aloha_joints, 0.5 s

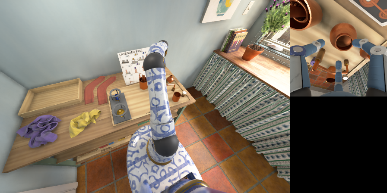R joints 10 47 -33 67 26 73 52, 569 -263 145, 1 2 -100, -7 -100 -2, 73, tips 0 -45 147, 39 22 146, -38 22 147. Torso joints 476. Base. Camera 8 120 713, 55 -25 -80, -42 -91 0
[0.178, 0.819, -0.572, 1.177, 0.449, 1.266, 0.900, 0.51, 0.000, -0.045, 0.147, 0.039, 0.022, 0.146, -0.038, 0.022, 0.147, 0.476, 0.000, 0.000, 0.000]

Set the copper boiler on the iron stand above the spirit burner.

[0.201, 0.875, -0.570, 1.126, 0.453, 1.245, 0.905, 0.51, 0.000, -0.045, 0.147, 0.039, 0.022, 0.146, -0.038, 0.022, 0.147, 0.476, 0.000, 0.000, 0.000]
